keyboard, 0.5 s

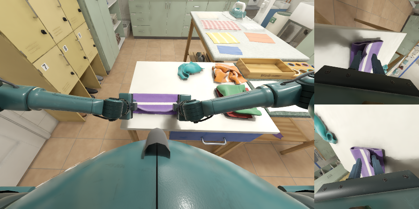R 109 468 362, -5 74 67, -3 67 -74, 30. L -122 466 367, 13 74 66, 3 -67 74, 30. Base. Head 0 52. Camera 1333, 0 78 62, 100 0 0

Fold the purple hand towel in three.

R> a1 r2 s28 k3 L> a1 r2 s27 k3
